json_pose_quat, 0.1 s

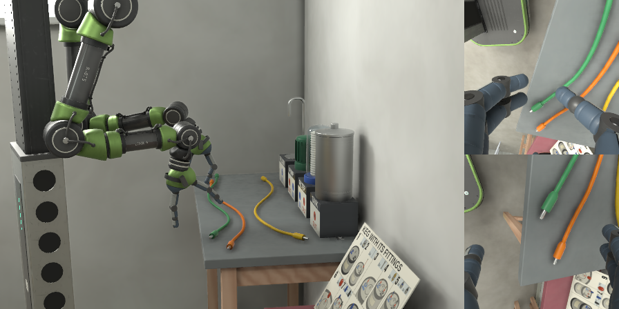R 298 -233 964, 41 -1 -91, 91 -10 41, 126, tips 0 -75 146, 12 74 147, -12 74 147. L 395 -27 1000, -7 -23 -97, 99 -15 -4, 30, tips 0 24 146, 12 -23 147, -12 -23 147. Base. Camera -376 -1920 1519, 42 88 -21, 90 -43 -2
{"right": {"position": [0.298, -0.233, 0.964], "rotation": [0.145, 0.727, 0.654, 0.152], "gripper": 0.126, "thumb": [0.000, -0.075, 0.146], "index": [0.012, 0.074, 0.147], "middle": [-0.012, 0.074, 0.147]}, "left": {"position": [0.395, -0.027, 1.000], "rotation": [0.063, 0.750, 0.650, -0.103], "gripper": 0.030, "thumb": [0.000, 0.024, 0.146], "index": [0.012, -0.023, 0.147], "middle": [-0.012, -0.023, 0.147]}, "base": [0.000, 0.000, 0.000]}

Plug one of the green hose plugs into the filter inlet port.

{"left": {"position": [0.370, -0.039, 0.994], "rotation": [0.051, 0.814, 0.572, -0.086], "gripper": 0.031, "thumb": [0.000, 0.025, 0.146]}}
